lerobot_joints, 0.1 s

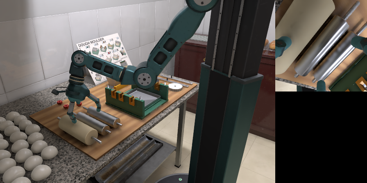R joints 37 26 84 21 -97 113, 447 -278 123, -18 -23 -96, -81 -52 27, 113, tips 0 -64 153, 56 32 153, -56 32 153. Torso joints 715. Base. Camera 639 608 644, -42 -79 -44, -88 47 -1
{"j1.pos": 36.8, "j2.pos": 25.9, "j3.pos": 84.1, "j4.pos": 21.2, "j5.pos": -96.6, "j6.pos": 112.7, "grip.pos": 76, "thumb_x.pos": 0.0, "thumb_y.pos": -64.5, "thumb_z.pos": 152.8, "index_x.pos": 56.1, "index_y.pos": 32.4, "index_z.pos": 152.5, "middle_x.pos": -56.1, "middle_y.pos": 32.4, "middle_z.pos": 152.5, "t1.pos": 714.8, "forward.pos": 0.0, "left.pos": 0.0, "turn_left.pos": 0.0}

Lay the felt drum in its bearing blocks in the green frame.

{"j1.pos": 36.7, "j2.pos": 28.3, "j3.pos": 78.0, "j4.pos": 25.1, "j5.pos": -90.4, "j6.pos": 121.8, "grip.pos": 76, "thumb_x.pos": 0.0, "thumb_y.pos": -65.3, "thumb_z.pos": 152.7, "index_x.pos": 56.4, "index_y.pos": 32.3, "index_z.pos": 152.5, "middle_x.pos": -56.4, "middle_y.pos": 32.3, "middle_z.pos": 152.5, "t1.pos": 714.8, "forward.pos": 0.2, "left.pos": 0.0, "turn_left.pos": 0.0}
